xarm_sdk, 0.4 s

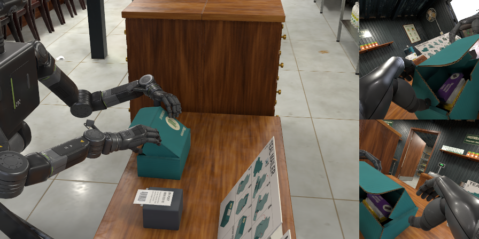R 514 -25 157, 35 57 -74, 72 33 61, 51, tips 15 14 124, 21 80 125, 4 80 125, -12 80 122, -27 82 109. L 537 242 130, 31 -64 -70, -55 49 -68, 59, tips 16 -9 124, 21 -84 125, 4 -82 125, -12 -82 122, -27 -85 109. Base. Camera 827 -1425 929, -13 89 -43, 99 14 0
right.set_servo_cartesian([513.6, -24.9, 157.4, 140.6, -17.1, 128.5])
right.set_gripper_position(451)
right.move_thumb(14.9, 13.9, 124.5)
right.move_index(21.1, 79.7, 125.3)
right.move_middle(3.9, 80.1, 125.3)
right.move_ring(-12.1, 80.4, 121.7)
right.move_little(-27.2, 82.2, 108.8)
left.set_servo_cartesian([537.3, 241.8, 130.0, -136.0, -11.3, -142.5])
left.set_gripper_position(522)
left.move_thumb(15.8, -9.0, 124.2)
left.move_index(21.1, -84.3, 125.1)
left.move_middle(4.1, -81.6, 125.1)
left.move_ring(-12.3, -82.3, 121.9)
left.move_little(-27.2, -84.6, 109.5)
base.move(0.0, 0.0, 0.0)

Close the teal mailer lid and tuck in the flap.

right.set_servo_cartesian([491.5, -17.8, 202.1, 141.2, -19.2, 109.9])
right.set_gripper_position(555)
right.move_thumb(14.9, 8.1, 124.5)
right.move_index(21.1, 85.2, 125.4)
right.move_middle(3.9, 85.5, 125.3)
right.move_ring(-12.1, 86.3, 121.7)
right.move_little(-27.3, 86.6, 109.7)
left.set_servo_cartesian([537.2, 242.3, 118.9, -135.9, -11.0, -142.5])
left.set_gripper_position(534)
left.move_thumb(15.2, -9.6, 124.2)
left.move_index(20.7, -85.6, 125.1)
left.move_middle(4.1, -83.2, 125.1)
left.move_ring(-12.3, -83.7, 121.8)
left.move_little(-27.1, -85.7, 109.5)
